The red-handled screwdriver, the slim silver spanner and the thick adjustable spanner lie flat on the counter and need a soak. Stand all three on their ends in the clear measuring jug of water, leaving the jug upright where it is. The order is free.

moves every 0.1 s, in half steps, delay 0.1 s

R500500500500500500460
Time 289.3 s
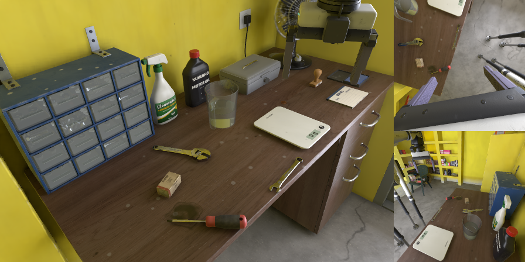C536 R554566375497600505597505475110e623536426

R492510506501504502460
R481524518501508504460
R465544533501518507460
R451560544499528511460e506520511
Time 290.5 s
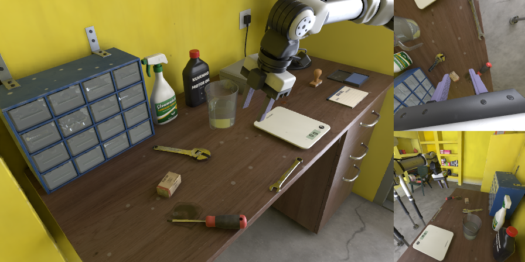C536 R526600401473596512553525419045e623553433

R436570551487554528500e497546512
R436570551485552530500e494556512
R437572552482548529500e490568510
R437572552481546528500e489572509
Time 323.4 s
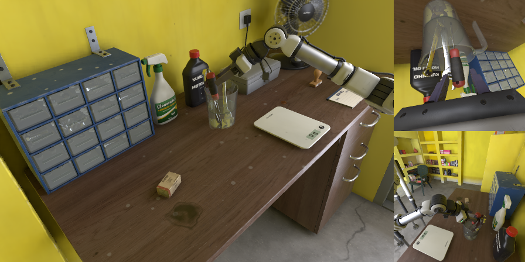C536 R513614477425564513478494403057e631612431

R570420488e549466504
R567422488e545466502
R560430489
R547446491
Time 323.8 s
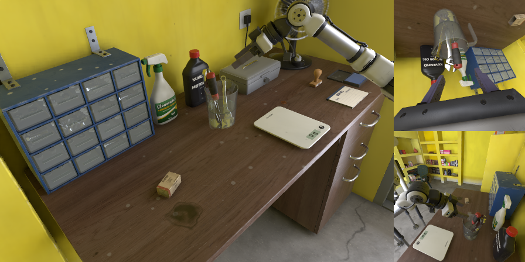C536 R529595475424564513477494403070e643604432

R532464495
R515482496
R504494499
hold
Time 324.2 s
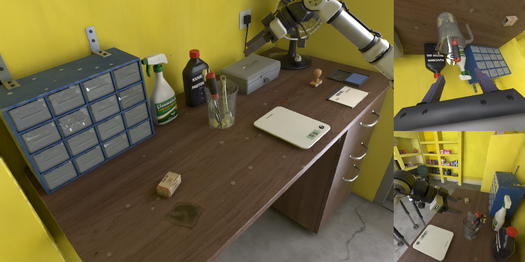C536 R535588473424564513478493403070e646602432

hold
hold
hold
hold
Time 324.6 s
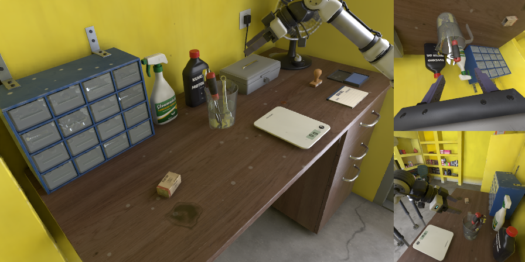C536 R535588474424564513478493403070e646602432

hold
hold
hold
hold
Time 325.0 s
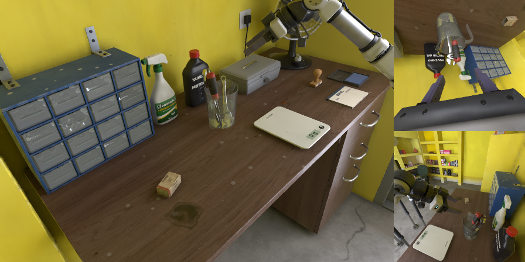C536 R535588474424564513478493403070e646602432

hold
hold
hold
hold
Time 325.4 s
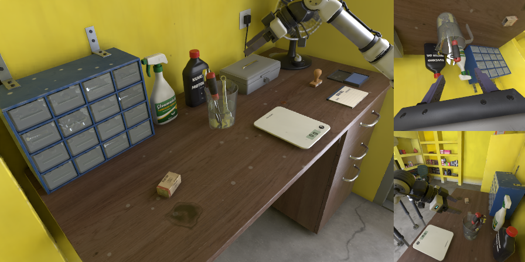C536 R535588474424564513478493403070e646602432

hold
hold
hold
hold
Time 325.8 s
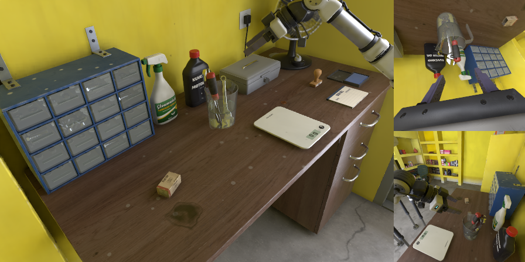C536 R535588474424564513478493403070e646602432

done
